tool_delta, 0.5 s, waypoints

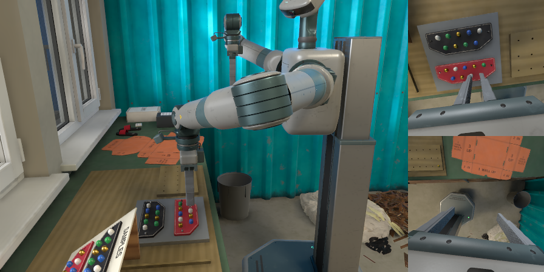R 127 200 1495, 0 100 0, 10 0 99, 128. L -55 472 886, 0 100 0, -7 0 100, 24. Base. Camera 537, -1 29 96, 100 3 0

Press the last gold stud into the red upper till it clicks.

R501501501500500500500 L496715492500500500499 B500500500
